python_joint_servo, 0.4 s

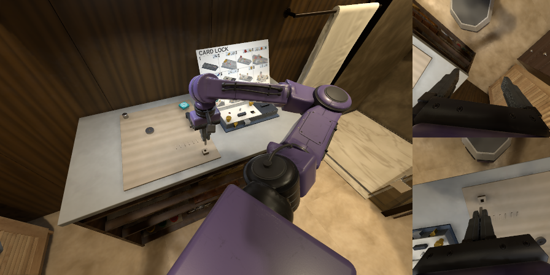R joints 65 102 124 134 -42 -114 103, 336 -372 99, 0 0 -100, 51 86 0, 7. L joints 148 49 57 115 93 109 -161, 408 191 228, 0 0 -100, 0 100 0, 94. Torso joints 696. Base. Head -53 49. Camera 97 -62 549, 39 -52 -76, -80 -60 0
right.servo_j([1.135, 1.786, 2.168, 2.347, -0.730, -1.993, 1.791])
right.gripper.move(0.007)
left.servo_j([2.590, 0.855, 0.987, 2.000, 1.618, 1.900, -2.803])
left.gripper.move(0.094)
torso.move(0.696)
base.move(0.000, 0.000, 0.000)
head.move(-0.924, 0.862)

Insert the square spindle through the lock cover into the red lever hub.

right.servo_j([1.169, 1.751, 2.151, 1.984, -0.706, -2.116, 1.529])
right.gripper.move(0.000)
left.servo_j([2.591, 0.856, 0.987, 2.001, 1.618, 1.900, -2.803])
